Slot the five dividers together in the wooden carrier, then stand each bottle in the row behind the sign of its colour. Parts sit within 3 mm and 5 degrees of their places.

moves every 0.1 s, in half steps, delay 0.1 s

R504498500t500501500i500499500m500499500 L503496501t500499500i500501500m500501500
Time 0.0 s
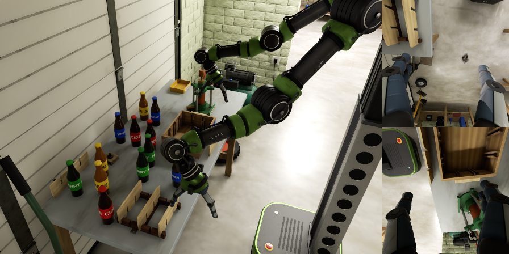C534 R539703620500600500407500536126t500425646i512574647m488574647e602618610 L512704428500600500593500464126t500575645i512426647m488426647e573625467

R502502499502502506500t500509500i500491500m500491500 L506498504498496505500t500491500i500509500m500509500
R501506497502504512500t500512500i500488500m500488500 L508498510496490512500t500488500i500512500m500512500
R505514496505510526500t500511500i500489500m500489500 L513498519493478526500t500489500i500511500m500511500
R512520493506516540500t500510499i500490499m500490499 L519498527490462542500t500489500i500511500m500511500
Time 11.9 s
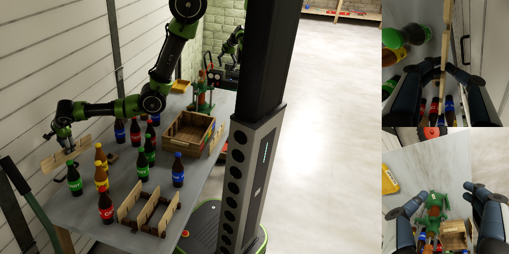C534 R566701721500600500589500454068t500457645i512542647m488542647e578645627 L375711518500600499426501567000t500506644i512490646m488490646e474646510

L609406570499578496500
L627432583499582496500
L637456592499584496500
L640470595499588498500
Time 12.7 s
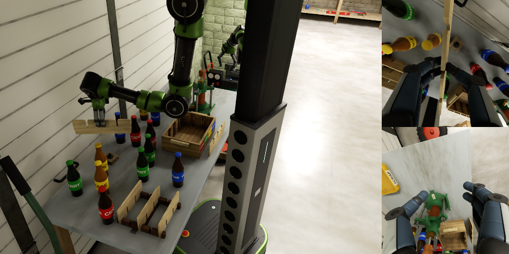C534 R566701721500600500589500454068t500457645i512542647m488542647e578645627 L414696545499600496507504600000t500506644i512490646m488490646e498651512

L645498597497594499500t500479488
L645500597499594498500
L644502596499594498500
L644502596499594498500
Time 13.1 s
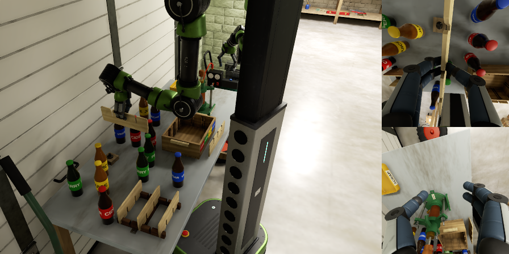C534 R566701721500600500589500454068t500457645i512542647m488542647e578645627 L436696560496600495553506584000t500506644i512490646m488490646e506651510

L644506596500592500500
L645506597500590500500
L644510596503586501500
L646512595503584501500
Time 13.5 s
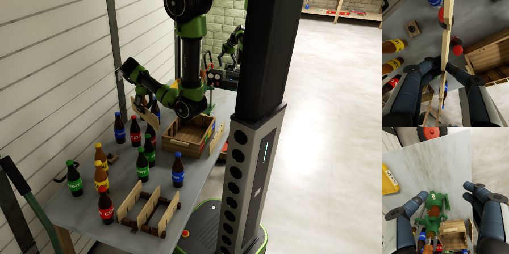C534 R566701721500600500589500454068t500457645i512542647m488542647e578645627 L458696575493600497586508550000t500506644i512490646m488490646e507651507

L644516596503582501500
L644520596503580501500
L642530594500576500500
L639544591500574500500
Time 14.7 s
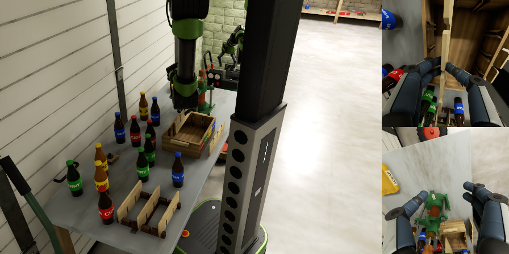C534 R566701721500600500589500454068t500457645i512542647m488542647e578645627 L500719603492600503594509466000t500506644i512490646m488490646e502650522

Li500521489m500520490
hold
L501502497501500502500
L503516497502502506500
L505534496505504507500
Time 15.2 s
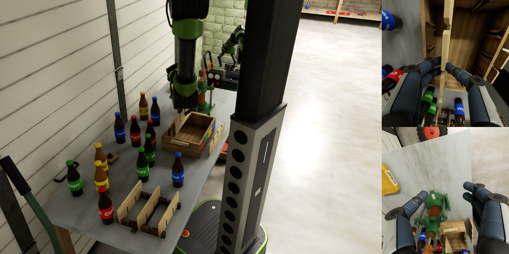C534 R566701722500600500589500454068t500457645i512542647m488542647e578645627 L501719603491600503593509466000t500506644i512490646m488490646e502650522

L505552496
L502562495
L501570497t500480489
L499576498501500502500
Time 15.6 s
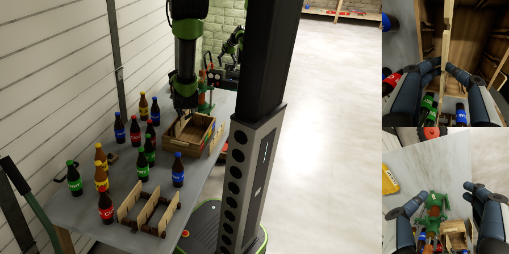C534 R566701721500600500589500454068t500457645i512542647m488542647e578645627 L501728603489599505593512464000t500506644i512490646m488490646e502650523

L499578498
L499576496
L499564496
L500550496
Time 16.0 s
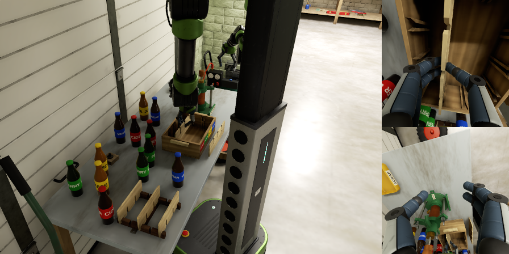C534 R566701722500600500589500454068t500457645i512542647m488542647e578645627 L501740603488599505593513464000t500506644i512490646m488490646e502650527

L501534497
L501520497
hold
hold
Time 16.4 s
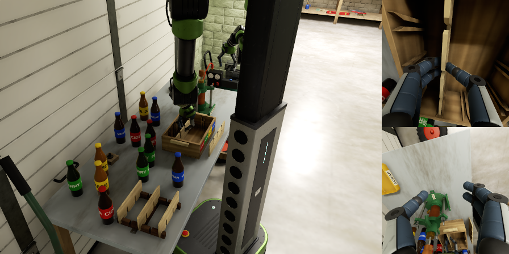C534 R566701721500600500589500454068t500457645i512542647m488542647e578645627 L501745603488599505593513464000t500506644i512490646m488490646e501649529

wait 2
Lt500490495i500511495m500510495
L499500498t500501500i500501500m500501500
Lt500501500i500499500m500499500
L499498498t500502500i500497500m500497500
L501488497t500503500i500496500m500496500
L501474497t500503500i500496500m500496500
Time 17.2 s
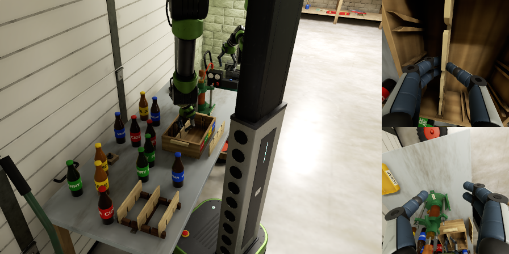C534 R566701721500600500589500454068t500457645i512542647m488542647e578645627 L501745603488599505593513464004t500509645i512488646m488488646e501649529

L501454497t500504500i500498500m500498500
L501438497t500505500
L507430497
L517434494t500503500m500499500
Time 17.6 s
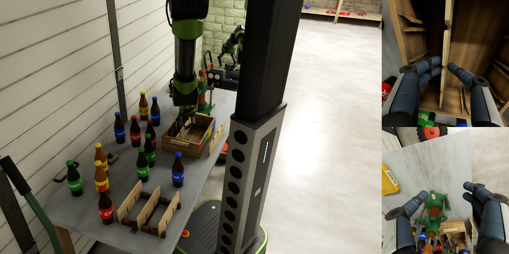C534 R566701721500600500589500454068t500457645i512542647m488542647e578645627 L501738603488599505593513464012t500514645i512485646m488485646e502650525

L538450492499500498500t500502501
L559468491499500496500
L586484489498502494500
L608492487497502493500
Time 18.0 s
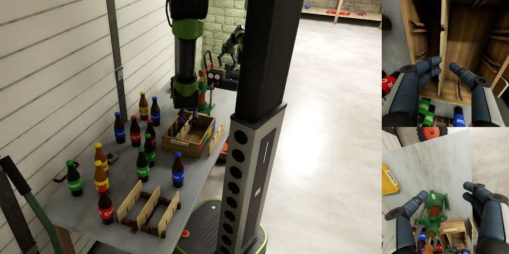C534 R566701721500600500589500454068t500457645i512542647m488542647e578645627 L507730602489599505593512464015t500517645i512485646m488485646e503650522

L631496485497502491500
L648498484495502487500
L649498483495502487500
L641498484495502487500
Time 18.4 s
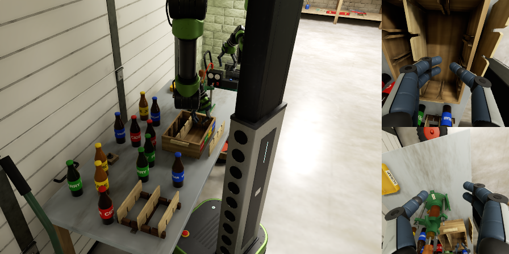C534 R566701721500600500589500454068t500457645i512542647m488542647e578645627 L527730600494600503593507463015t500517646i512485646m488484646e505650522

L622498484
L601502486497500491500
L573508490
L548510493
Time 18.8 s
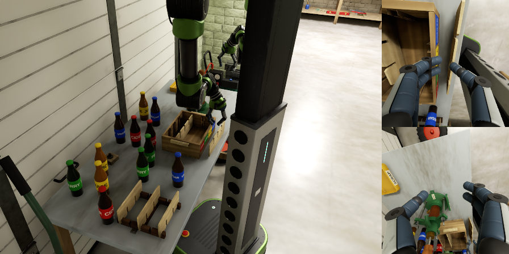C534 R566701721500600500589500454068t500457645i512542647m488542647e578645627 L546730598498600501593502462015t500517646i512485646m488484646e508650524

L526510497
hold
hold
hold
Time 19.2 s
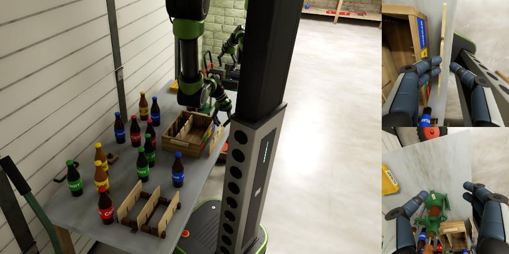C534 R566701721500600500589500454068t500457645i512542647m488542647e578645627 L550731598500600500593500463015t500517646i512485646m488484646e509650526

hold
B503499500
B509496499
B514494497
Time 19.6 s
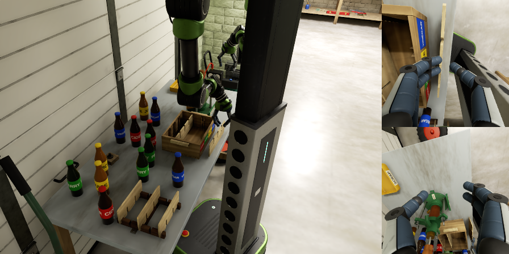C534 R566701722500600500589500454068t500457645i512542647m488542647e577645628 L550731598500600500593500462015t500517646i512485646m488484646e508650527

L498500501 B512495498
hold
hold
hold
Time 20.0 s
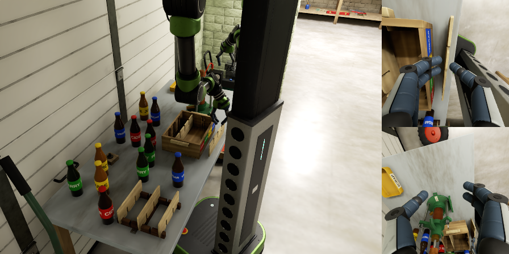C534 R564702727500600499589499454068t500457645i512542647m488542647e576645631 L548732603500600500593500462015t500517646i512485646m488484646e506650530

hold
hold
hold
hold
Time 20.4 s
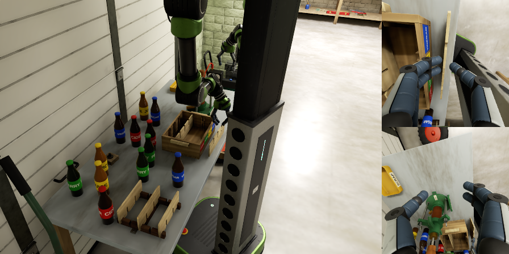C534 R565701725500600500589500454068t500457645i512542647m488542647e576645631 L549731601500600500593500462015t500517646i512485646m488484646e507650530

hold
hold
hold
hold
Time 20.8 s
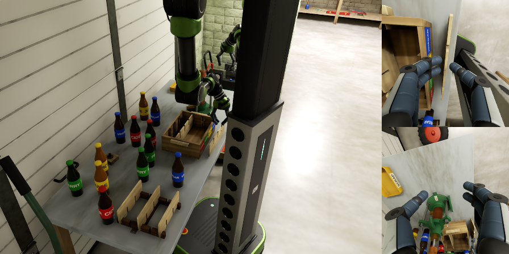C534 R565701726500600500589500454068t500457645i512542647m488542647e576645631 L549732602500600500593500462015t500517646i512485646m488484646e507650530

hold
hold
L500532500
L502562499
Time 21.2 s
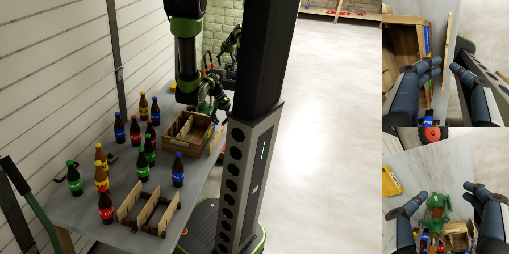C534 R565701726500600500589500454068t500457645i512542647m488542647e576645631 L549732602500600500593500462015t500517646i512485646m488484646e507650530

L501570497
L504552499
L501528497
hold
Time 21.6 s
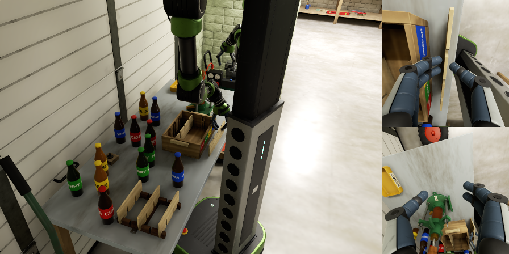C534 R565701726500600500589500454068t500457645i512542647m488542647e576645631 L549742602500600500593500462015t500517646i512485646m488484646e508649534

hold
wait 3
L501500497t500496500i500503500m500503500
L501502497t500495500i500504500m500504500
Lt500495500
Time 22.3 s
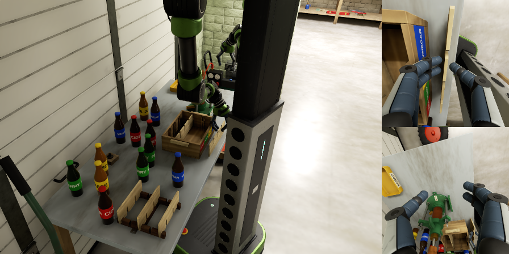C534 R565701726500600500589500454068t500457645i512542647m488542647e576645631 L549742602500600500593500462012t500515646i512486646m488485646e508649534

Lt500495500i500504500m500504500
L499500498t500495500i500504500m500504500
Lt500495500i500504500m500504500
Lt500499499i500501500m500499500
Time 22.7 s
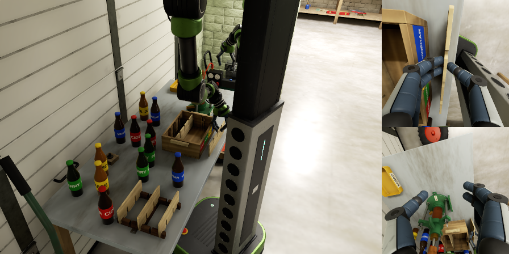C534 R565701726500600500589500454068t500457645i512542647m488542647e576645631 L549742602500600500593500462003t500510646i512490647m488489646e508649534

L499498498t500490495i500507497m500506497
L501488497t500481489i500514493m500514493
L501474497t500475485i500520490m500520491
L501450497m500519491
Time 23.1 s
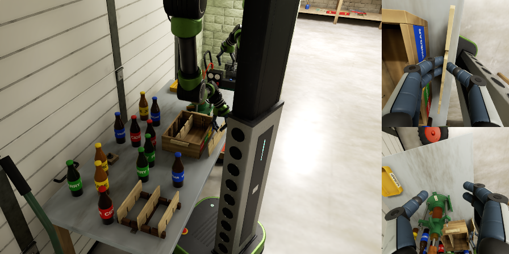C534 R565701726500600500589500454068t500457645i512542647m488542647e576645631 L549742602500600500593500462000t500508644i512491646m488490646e508649534

L497428497t500478487
L489400498501498502500
L478380499502498506500
L458372503503496507500
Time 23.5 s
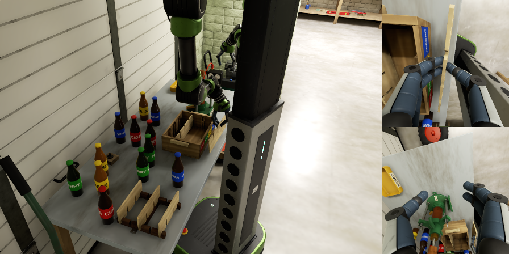C534 R565701726500600500589500454068t500457645i512542647m488542647e576645631 L548731602500600501593500462000t500507644i512491646m488490646e506650529

L438378506503496509500
L416404510
L402434511501496508500
L394470514501498508500
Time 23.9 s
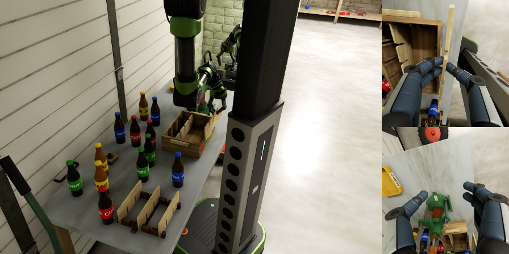C534 R565701726500600500589500454068t500457645i512542647m488542647e576645631 L539713604496600503593505464000t500507644i512491646m488490646e504651524

L396494513501498508500
L412512511502498506500
L432518506
L458516503501498504500
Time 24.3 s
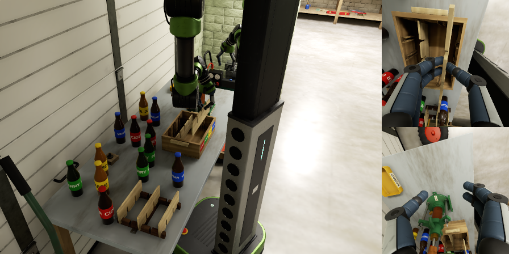C534 R565701726500600500589500454068t500457645i512542647m488542647e576645631 L523712606493600503594508465000t500507644i512491646m488490646e502651524

Lt500479488i500520490m500520490
hold
hold
hold
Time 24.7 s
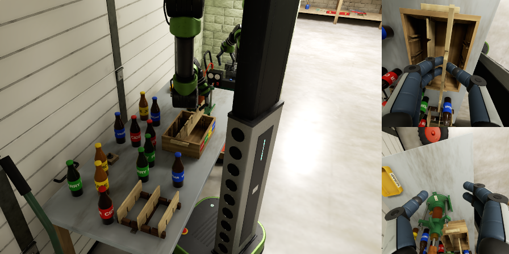C534 R565701726500600500589500454068t500457645i512542647m488542647e576645631 L519713607492600503594509466000t500507644i512491646m488490646e502651524

L504522499497498503500
L504544499494498507500
L504562499
L501568497498498505500
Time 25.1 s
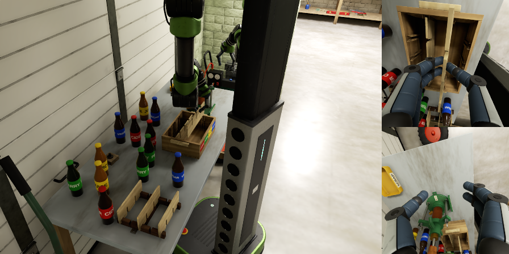C534 R565701726500600500589500454068t500457645i512542647m488542647e576645631 L520718607489599501594510467000t500507644i512491646m488490646e503650526

L502572499
L501576497
L500578496500500500500
L501576497
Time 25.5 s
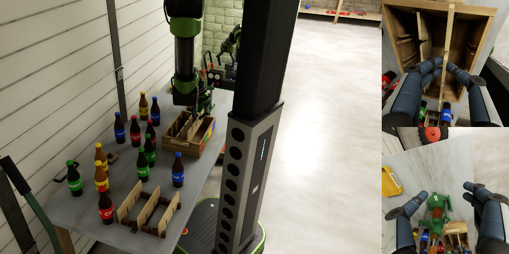C534 R565701726500600500589500454068t500457645i512542647m488542647e576645631 L520730607488599501594511467000t500507644i512491646m488490646e503650529

L501566497
L499552498
L499534498
L499520498
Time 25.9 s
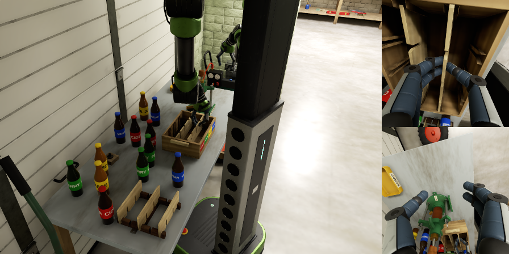C534 R565701726500600500589500454068t500457645i512542647m488542647e576645631 L520739607488599500594511467000t500507644i512491646m488490646e503649532

hold
L501504497
hold
hold
hold
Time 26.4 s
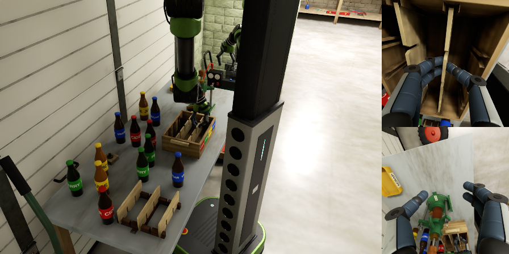C534 R565701726500600500589500454068t500457645i512542647m488542647e576645631 L520741607488599501594511467000t500507644i512491646m488490646e503649533

L501500497t500489495i500510495m500511495
Lt500501500i500501500m500501500
L501498497t500502500i500499500m500499500
L501496497t500502500i500497500m500497500
L499482498t500503500i500496500m500496500
L497460499t500509500i500492500m500492500
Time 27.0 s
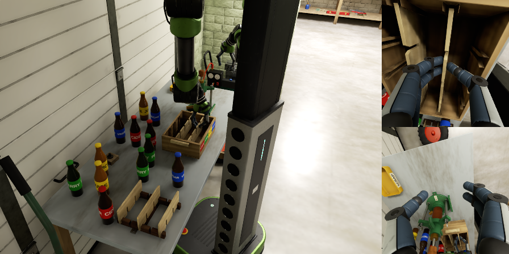C534 R565701726500600500589500454068t500457645i512542647m488542647e576645631 L520740607488599501594511467006t500511644i512488646m488487646e503649532

L487426500t500510500i500492500m500492500
L471398502t500508500m500494500
L441380509502496499500t500504501
L412374516504492499500t500502501
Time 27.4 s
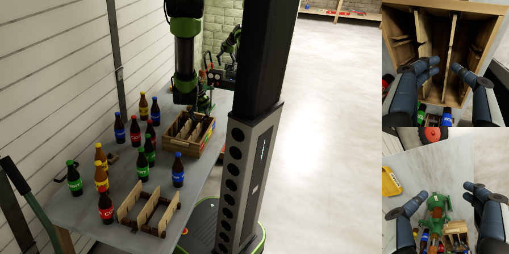C534 R565701726500600500589500454068t500457645i512542647m488542647e576645631 L516727608489599501594511467023t500520645i512480646m488480646e502650528

L392374519506484500500
L381376519508476499500
L375376514513466500500
L376376512515456499500
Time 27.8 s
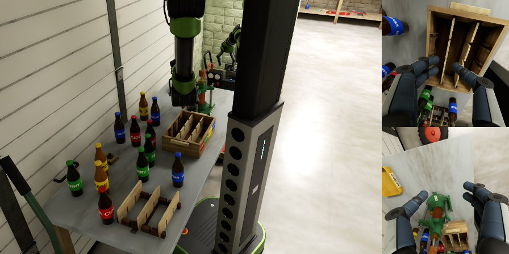C534 R565701726500600500589500454068t500457645i512542647m488542647e576645631 L499708611490599504597511478024t500521645i512480646m488480646e500650527

L374376506515448499500
L376376499512442498500
L376376493511434496500
L376378487510428492500
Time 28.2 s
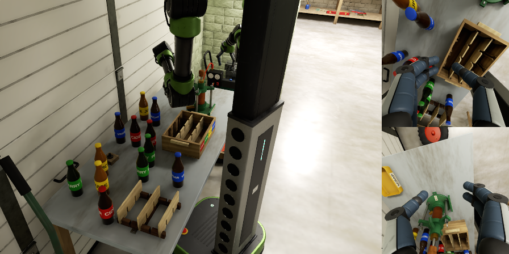C534 R565701726500600500589500454068t500457645i512542647m488542647e576645631 L480689612490599508599510508024t500521645i512480646m488480646e497650527

L375378478509424490500
L376380471509420490500
L378380460509418490500
L381382448511416489500
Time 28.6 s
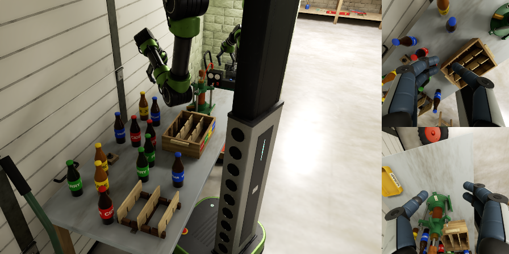C534 R565701726500600500589500454068t500457645i512542647m488542647e576645631 L461670609492599509588503548024t500521645i512480646m488480646e493650529

L383384439513418489500
L384388430514422491500
L386394418516428492500
L389402407517434494500
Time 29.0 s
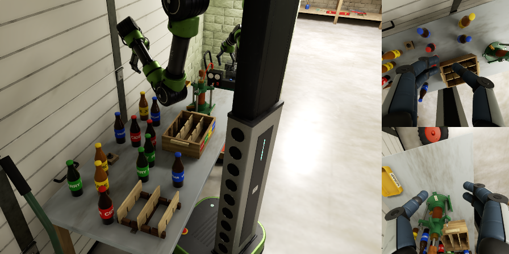C534 R565701726500600500589500454068t500457645i512542647m488542647e576645631 L442652600493599513559493580024t500521645i512480646m488480646e486649530

L393412395520444497500
L397426383522452501500
L400446369522464509500
L408470357521472516500
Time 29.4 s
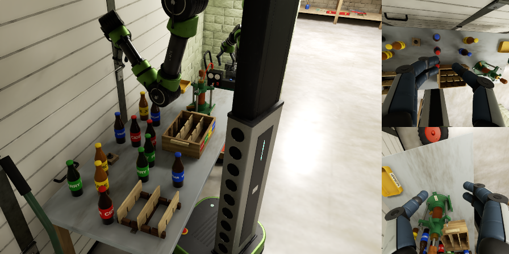C534 R565701726500600500589500454068t500457645i512542647m488542647e576645631 L426640584489597522535483592024t500521645i512480646m488480646e481648526

L425508351518482525500
L442540351513492536500
L466578357500506545500
L483602368485520552500
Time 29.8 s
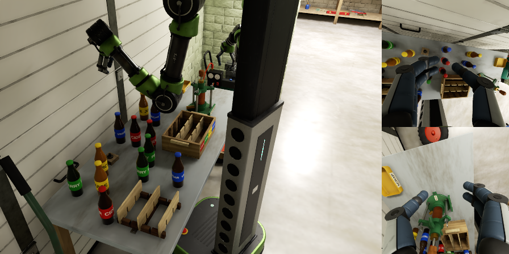C534 R565701725500600500589500454068t500457645i512542647m488542647e576645631 L414643561473592529532480593024t500521645i512480646m488480646e490650517

L499622383468536557500
L510630396453550558500
L518630410443562553500
L522626417436568547500
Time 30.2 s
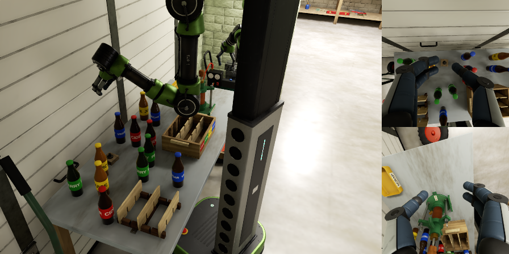C534 R565701725500600500589500454068t500457645i512542647m488542647e576645631 L414662544451585521553510584024t500521645i512480646m488480646e509651515

L525618424434572540500
L527614428431574532500
L529610429429576527500
L531608429428578518500
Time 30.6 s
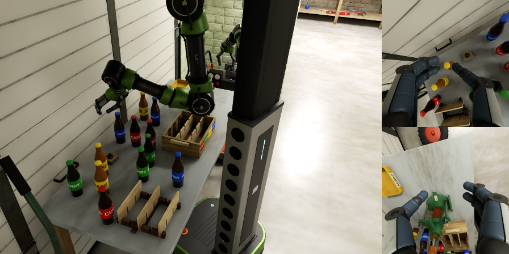C534 R565701726500600500589500454068t500457645i512542647m488542647e576645631 L417680532441580512573547549024t500521645i512480646m488480646e520649515

L532608426429580505500
L533608424432580489500
L535610417438578472500
L540614406445574456500
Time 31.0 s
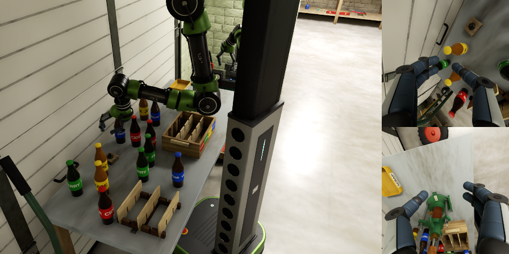C534 R565701726500600500589500454068t500457645i512542647m488542647e576645631 L422697521445583507583555495024t500521645i512480646m488480646e523649514

L543614397455566448500
L548614388466556442500
L553606380476542443500
L557598372484530446500
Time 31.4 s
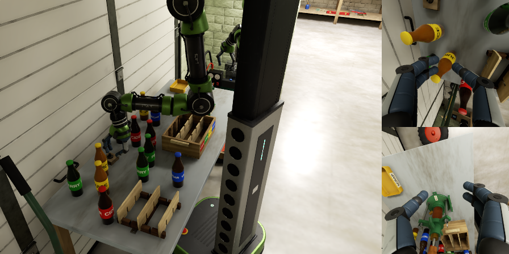C534 R565701726500600500589500454068t500457645i512542647m488542647e576645631 L429715504472596502587526457024t500521645i512480646m488480646e515650516

L559584367491518454500
L559570367496510461500
L554550382498504471500
L546532400499500479500
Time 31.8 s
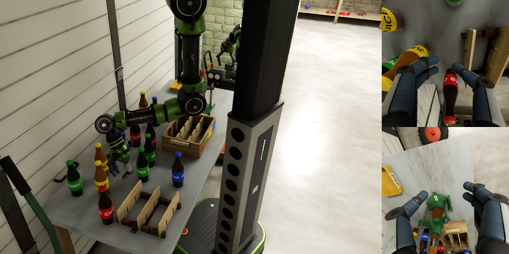C534 R565701726500600500589500454068t500457645i512542647m488542647e576645631 L439728485495600501586505449024t500521645i512480646m488480646e507651517

L529516434500498487500
L516508462
hold
hold
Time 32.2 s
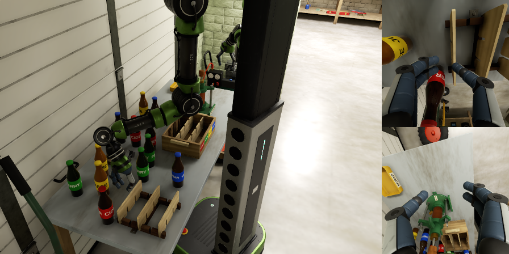C534 R565701725500600500589500454068t500457645i512542647m488542647e576645631 L442730476500600501587500450024t500521645i512480646m488480646e504651516

hold
hold
B497497503
B488490511
B475480522
